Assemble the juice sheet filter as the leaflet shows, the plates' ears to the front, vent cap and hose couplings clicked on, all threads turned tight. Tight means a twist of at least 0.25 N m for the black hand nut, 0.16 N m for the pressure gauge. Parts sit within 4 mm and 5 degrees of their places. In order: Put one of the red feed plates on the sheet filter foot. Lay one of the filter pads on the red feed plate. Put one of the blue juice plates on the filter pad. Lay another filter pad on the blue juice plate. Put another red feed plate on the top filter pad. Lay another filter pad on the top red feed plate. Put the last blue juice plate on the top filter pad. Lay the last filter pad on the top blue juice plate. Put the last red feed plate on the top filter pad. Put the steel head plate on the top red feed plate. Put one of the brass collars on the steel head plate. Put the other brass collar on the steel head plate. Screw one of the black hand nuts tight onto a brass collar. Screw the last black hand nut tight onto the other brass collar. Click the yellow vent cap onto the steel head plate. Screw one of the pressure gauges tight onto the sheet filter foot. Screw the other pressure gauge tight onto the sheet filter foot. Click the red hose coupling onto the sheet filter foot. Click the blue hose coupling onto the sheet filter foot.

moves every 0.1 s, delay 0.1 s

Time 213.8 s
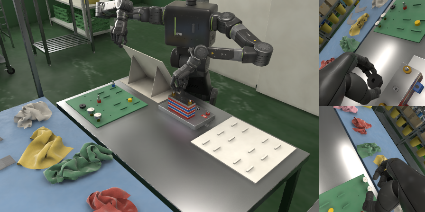C531 R450643642500600500474500403016t517525606i517569608m507543574r490540566l479539560e412615729 L531690606500600500596500528031t515476624i524430625m506430625r490458556l478458551e635642612

L523519490
L512518496
L504509499
L501502500500500500500
hold
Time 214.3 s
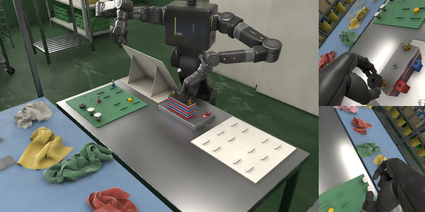C531 R450643642500600500474500403016t517525606i517569608m507543574r490540566l479539560e412615729 L540697602500600500596500528031t515476624i524430625m506430625r490458556l478458551e641641616

hold
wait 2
L499499500
hold
L499499501
hold
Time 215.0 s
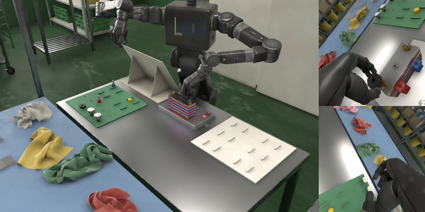C531 R450643642500600500474500403016t517525606i517569608m507543574r490540566l479539560e412615729 L539697603500600500596500528031t515476624i524430625m506430625r490458556l478458551e640642616

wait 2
L501500500
L501502500
L501504500
L501505501
L500504501
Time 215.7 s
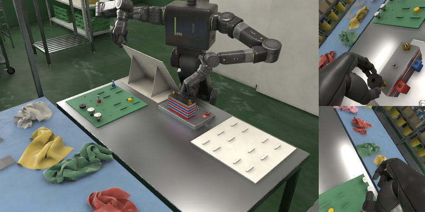C531 R450643642500600500474500403016t517525606i517569608m507543574r490540566l479539560e412615729 L539698602500600500596500528031t515476624i524430625m506430625r490458556l478458551e640642616

L500504501
L501504500
L501504500
hold
hold
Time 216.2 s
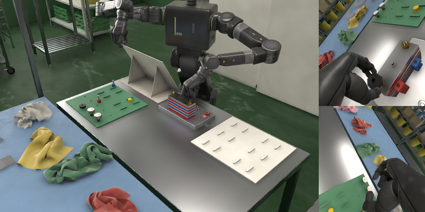C531 R450643642500600500474500403016t517525606i517569608m507543574r490540566l479539560e412615729 L539700603500600500596500528031t515476624i524430625m506430625r490458556l478458551e640643616

hold
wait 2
L500501500500515500500
L501501500500531500500
L501501500500538500500
L500501500500540500500
